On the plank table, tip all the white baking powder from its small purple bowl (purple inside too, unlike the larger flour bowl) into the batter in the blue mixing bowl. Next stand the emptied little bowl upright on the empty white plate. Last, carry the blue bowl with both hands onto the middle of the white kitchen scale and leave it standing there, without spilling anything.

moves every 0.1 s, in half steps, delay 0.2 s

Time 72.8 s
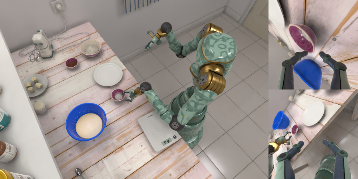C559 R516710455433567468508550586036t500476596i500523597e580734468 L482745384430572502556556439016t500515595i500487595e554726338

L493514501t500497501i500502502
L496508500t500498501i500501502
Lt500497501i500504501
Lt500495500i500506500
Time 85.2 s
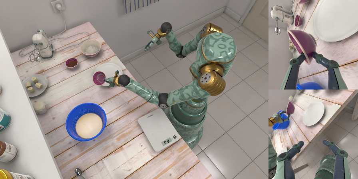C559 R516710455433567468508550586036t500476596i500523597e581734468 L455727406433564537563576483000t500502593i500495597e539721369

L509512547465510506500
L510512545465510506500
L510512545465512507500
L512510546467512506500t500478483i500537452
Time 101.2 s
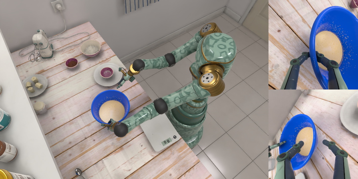C559 R474721393433567467508550586036t500476596i500523597e554717437 L462734339456578545526463589000t500505596i500497596e532712355

R483522495501498503500t500505499i500491498
R477530493501496503500t500503500i500497500
R477532488500496500500t500507499i500490498e483478493
R478532489500498500500t500502501i500500501e482474497
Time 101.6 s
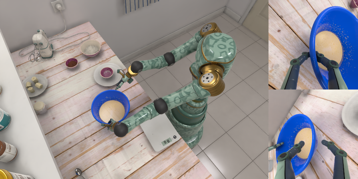C559 R470725392433566467506550587028t500480596i500518596e552715437 L462734339456578545526463589000t500505596i500497596e532711355

R482528491t500505499i500491498e486476492
R487524490t500503501i500497501
R493518495t500504501i500496501
R497508497t500503501i500497501
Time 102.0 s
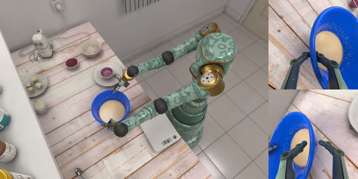C559 R466732389434567466505549587018t500484596i500513596e549710435 L462734339456578545526463589000t500505596i500497596e532712355

R500502500t500505500i500496500
Rt500506500i500495500
Ri500495500
Rt500505500i500495500
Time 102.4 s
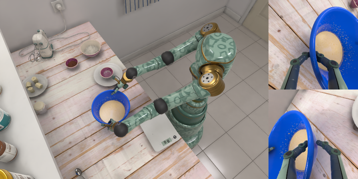C559 R465734388433567466505549587011t500488596i500510597e549710434 L462734338456578545526463589000t500505596i500497596e532712355

Rt500506500i500495500
Rt500501500i500495500
Rt500511494i500486492
Rt500522484i500472476
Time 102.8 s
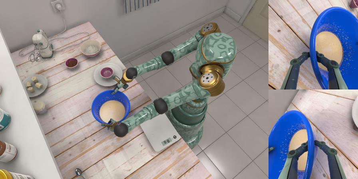C559 R465734388433567466505550587001t500493598i500505597e549710434 L462734339456578545526463589000t500505596i500497596e532712355

Rt500530473i500466459
Ri500467461
hold
R504492501t500529474i500467461 L504494501
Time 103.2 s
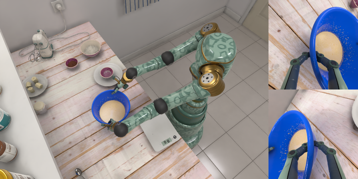C559 R465734388434567466505549587000t500494596i500502596e549710434 L462734339456578545526463589000t500505596i500497596e532712355

R504488501 L504488501
R506478502 L506478500
R510470502499498502500 L511468500
R518462499500496500500 L520462497502498501500
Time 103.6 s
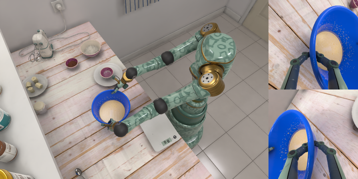C559 R465732388434567466505549587000t500494596i500502596e549709434 L462732338456578545526463589000t500505596i500497596e532711355

R526458495498496499500 L533458494502496501500
R536460491498494499500 L548462489500494500500
R545468486497490501500 L562468486500490500500
R554478483499488502500 L573478480500488500500e538542481
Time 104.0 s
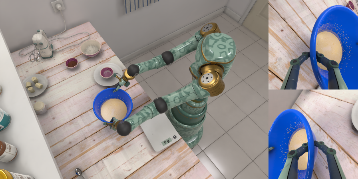C559 R468725387435567465503549587000t500494596i500502596e549710435 L467725337455577544524463590000t500505596i500497596e532712356

R559486481500488500500 L581488476500488500500e569560441
R565492479498488499500 L587494477500488500500e586560427
R567496479498486499500e518526509 L591496478500488500500e587548434
R567498479500486500500e519522507 L593496479502488501500e584536446
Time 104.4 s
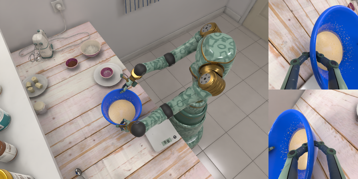C559 R480722382438567459496549587000t500494596i500502596e553715436 L482722332451577540516463592000t500505596i500497596e541721352

R565498479500486500500e520522504 L591496478502488501500e583528456
R565498477498486499500e520520499 L591498478500486500500e581522464
R565498477498486499500e520520499 L591498478501486498500e584516467
R566496475498486499500e520518497 L589498478501486498500e592510464
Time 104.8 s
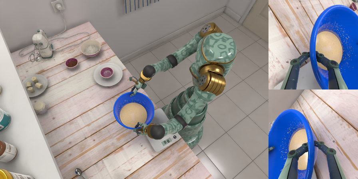C559 R495722376443567452486549586000t500494596i500502596e558722438 L504722327447577534505463593000t500505596i500497596e564732339

R566498475498486499500e519516495 L589498478502486501500e600502465
R566498475500486500500e519516495 L589498478502488501500e606496472
R564498476500488500500e519514495 L585500480500488500500e606488478
R556504479498490499500e519514497 L578504484500488500500e600486488
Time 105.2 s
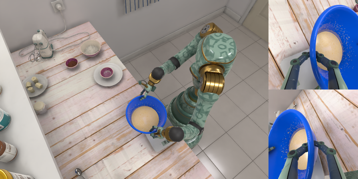C559 R509722370448567447477549584000t500494596i500502596e563726437 L522722322443577529496462593000t500505596i500497596e586733332

R548508483498490499500 L566508486500490500500e590484497
R538510487498492499500 L549510490500494500500e573482501
R527510492499494502500 L535510493500496500500e555484503
R517510496 L523510496e533492505
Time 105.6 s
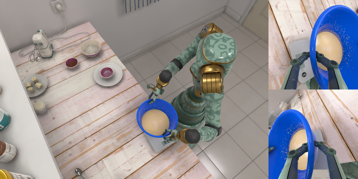C559 R520724365452567443471549582000t500494596i500502596e567729436 L536724318442577524489463592000t500505596i500497596e606729331

R509506499498498499500 L512506498500498500500e515498506
L506502500e503500503
hold
hold
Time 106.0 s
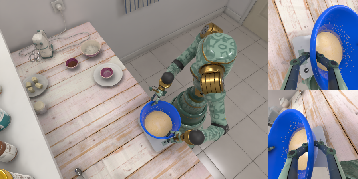C559 R522726365453567442469549581000t500494596i500502596e568730437 L539726318441577523487463592000t500505596i500497596e610728332

hold
R501500503 L503500499
R501504503 L503504499
R503508503 L504508501
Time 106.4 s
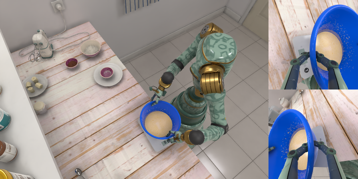C559 R522726364453567442469549581000t500494596i500502596e568730437 L539726318441578523487463592000t500505596i500497596e610729332

R503510503 L504510501
R503510503 L502510501
R501508503 L502508501
R501504503 L504504501
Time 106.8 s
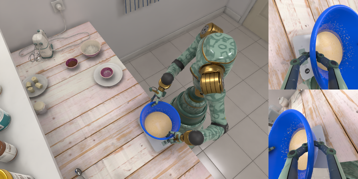C559 R522728364453567442469549581000t500494596i500502596e569731437 L539729318441578523487463592000t500505596i500497596e611729333

R503500503 L504502501
R503500503
hold
hold
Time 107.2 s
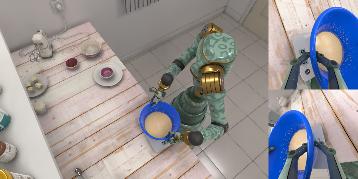C559 R522729365453567442469549581000t500494596i500502596e570731437 L539729318441577523487463592000t500505596i500497596e611729334

Lt500471474i500533462
R502496501500500500500 L502496501
hold
hold
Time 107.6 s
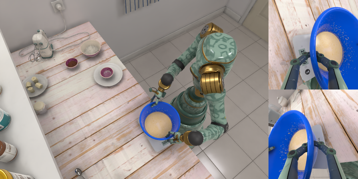C559 R522729365453567442470549582000t500494596i500502596e570731437 L539729318441577523487463592000t500505596i500497596e611729334

L504498501
R503496503500500500500 L504496501
hold
hold
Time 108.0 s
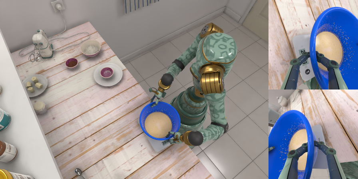C559 R522729364453567443470549582000t500494596i500502596e570731437 L539729318441578523487463592000t500505596i500497596e611729334

hold
Rt500528476i500467463 Lt500472475i500533464
R502498501t500516491i500479486 L502498501t500484490i500521486
Rt500499500i500500501 Lt500501500i500500501
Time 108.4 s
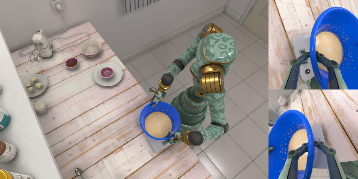C559 R522729365453567443470548582000t500494596i500502596e570731437 L539729318441578523487463592000t500505596i500497596e611729334

Rt500498500i500502500 Lt500503500i500498500
Rt500496500i500504500 Lt500504500i500496500
Rt500491499i500510499 Lt500509500i500490500
Rt500491500i500512500 Lt500509500i500488500
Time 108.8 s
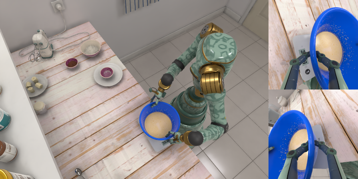C559 R522729364453567443470549582003t500492596i500505597e570731437 L539729318441578523487463592003t500508596i500495596e611729334

Rt500495500i500509500 Lt500506500i500491500
Li500496500
Ri500501500
Rt500499500i500501500 Lt500501500i500499500
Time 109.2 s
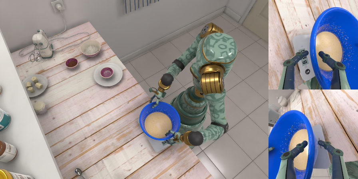C559 R522729364453567443470549582020t500484596i500515596e570731437 L539729318441578523487463592020t500516596i500485596e611729334

R503496503
R502492505497500501500t500498500i500502500 L504494500t500502500i500498500
R501484509t500497500i500504500 L507484494t500504500i500496500
R499474513t500498500i500502500 L508472490t500501500i500498500e503486477
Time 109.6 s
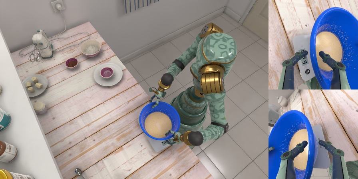C559 R522729365453567442470549581022t500483596i500516596e570731437 L539729317441577523487463592022t500517596i500484596e611729333

R499462519t500493500i500507500 L512458486t500507500i500493500e515468463
R500450526t500497500i500503500 L516446481t500503500i500497500e519456454
R503440536t500492500i500508500 L521438474t500508500i500491500e512458453
R503432542t500497500i500503500 L525432469t500503500i500497500e514452454
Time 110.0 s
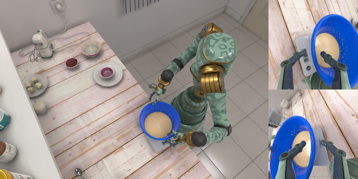C559 R521721368453566442469550581032t500478596i500521596e567729438 L541721314441578523487463592032t500522596i500479596e613723326

R504432545t500494500i500506500 L528432468t500506500i500494500e516448459
R504438543 L527438470t500503500e520444465
R503452536 L522452477e517454474
R501468524 L515466484e507474483
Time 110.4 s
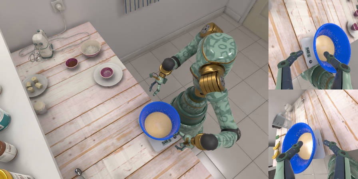C559 R521709376453566442469550581041t500473596i500525596e563726439 L546708308441577523487463592042t500527596i500474597e616715319

R501482513 L509482493
L505492498
hold
hold
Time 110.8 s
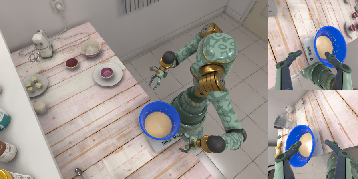C559 R521703381453566442469550581045t500471596i500527596e560724440 L548702304441577523487463592045t500528596i500472596e618709315

hold
hold
hold
R504498501
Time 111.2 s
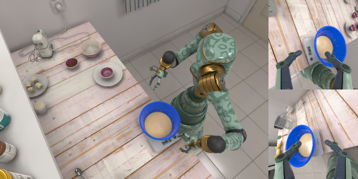C559 R521703381453566442469550581045t500471596i500528596e560724440 L548702304441577523487463592045t500528596i500472596e618709315

hold
hold
hold
hold
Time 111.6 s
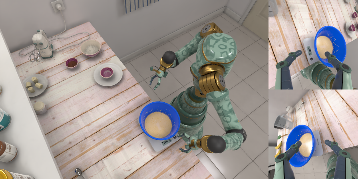C559 R522703381453566442469550581045t500471596i500528596e560724440 L548702304441577523487463592045t500528596i500472596e618709315

hold
hold
hold
hold
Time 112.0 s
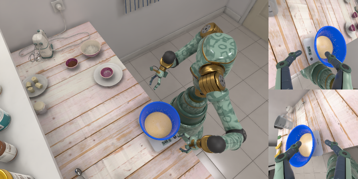C559 R522703381453566442469550581045t500471596i500528596e560724440 L548702304441577523487463592045t500528596i500472596e618709315

hold
hold
hold
hold
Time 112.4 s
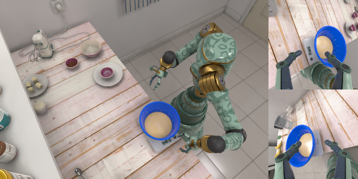C559 R522703381453566442469550581045t500471596i500528596e560724440 L548702304441577523487463592045t500528596i500472596e618709315

done
